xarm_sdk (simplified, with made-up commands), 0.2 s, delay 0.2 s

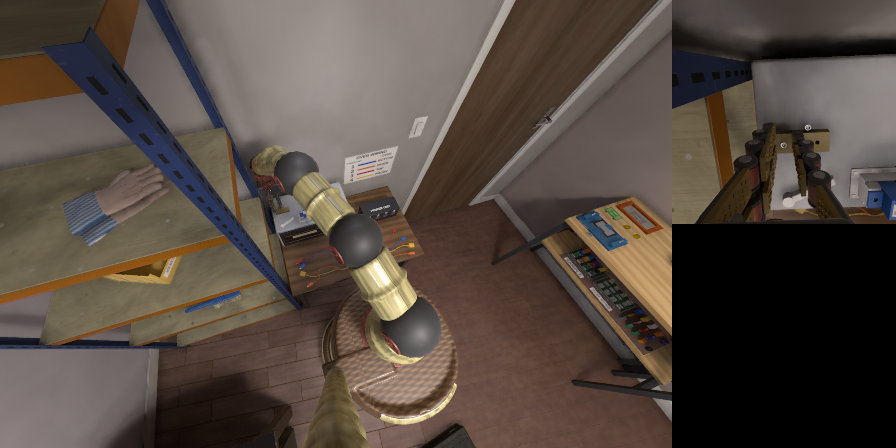R 737 268 43, -4 0 -100, 1 -100 0, 18. Base. Camera 46 176 1002, 46 -15 -88, -30 -95 1
arm.set_servo_cartesian([737.3, 268.4, 43.4, 180.0, 2.5, 0.3])
arm.set_gripper_position(113)
base.move(0.0, 0.0, 0.0)

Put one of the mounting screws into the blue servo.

arm.set_servo_cartesian([736.9, 268.9, 40.2, 180.0, 2.4, 0.3])
base.move(0.2, 0.0, 0.0)
